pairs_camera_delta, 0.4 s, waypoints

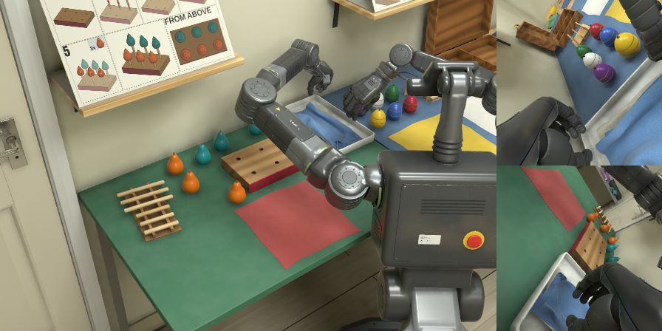R 346 -160 1771, -17 61 78, -82 35 -45, 24, tips 15 27 124, 21 66 125, 4 66 125, -13 67 122, -28 69 109. L 225 -252 1885, -19 57 80, -82 35 -45, 24, tips 15 -27 125, 21 -66 125, 4 -66 126, -13 -67 122, -28 -69 109. Base. Camera 1083, 0 -78 -62

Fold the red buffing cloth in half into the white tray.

R: position x=-2 y=+1 z=-6 rotation rx=+0.2 ry=+0.0 rz=-0.1 grip=+1 thumb thumb_x=+0 thumb_y=+0 thumb_z=+0 index index_x=+0 index_y=+0 index_z=+0 middle middle_x=+0 middle_y=+1 middle_z=+0 ring ring_x=+0 ring_y=+0 ring_z=+0 little little_x=+0 little_y=+0 little_z=+0 | L: position x=-2 y=+0 z=-5 rotation rx=+0.2 ry=+0.1 rz=-0.1 grip=+1 thumb thumb_x=+0 thumb_y=+1 thumb_z=+0 index index_x=+0 index_y=+0 index_z=+0 middle middle_x=+0 middle_y=+0 middle_z=+0 ring ring_x=+0 ring_y=+0 ring_z=+0 little little_x=+0 little_y=+1 little_z=+0 | base forward=-68 left=+28 turn_left=-0.1
